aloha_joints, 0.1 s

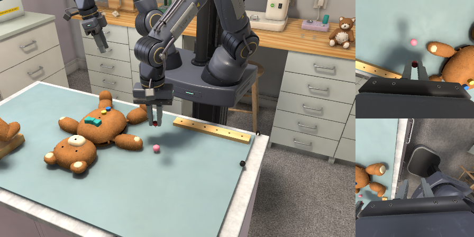R joints 24 -2 16 117 -8 71 57, 302 -255 184, -13 22 -97, -87 -50 0, 33. L joints -29 42 -23 90 -6 55 41, 502 121 91, -1 1 -100, 44 -90 -1, 14. Torso joints 521. Base. Camera 1127 583 625, -71 -43 -56, -52 85 0
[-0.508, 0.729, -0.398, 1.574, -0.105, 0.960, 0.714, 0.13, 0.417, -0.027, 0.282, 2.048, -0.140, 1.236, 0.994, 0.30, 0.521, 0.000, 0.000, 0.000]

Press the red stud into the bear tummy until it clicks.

[-0.580, 0.818, -0.372, 1.424, -0.078, 1.045, 0.805, 0.00, 0.417, -0.028, 0.282, 2.048, -0.139, 1.236, 0.993, 0.30, 0.521, 0.000, 0.000, 0.000]
